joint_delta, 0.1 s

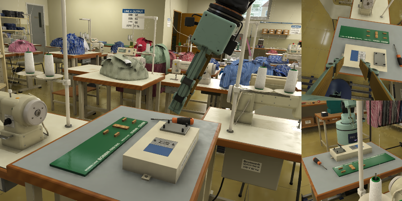R joints 21 9 142 41 13 -60, 536 -145 229, 36 1 -93, 1 -100 -1, 68. Torso joints 153. Base. Camera 377 505 417, 35 -90 -28, -93 -38 5

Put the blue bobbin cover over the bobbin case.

done
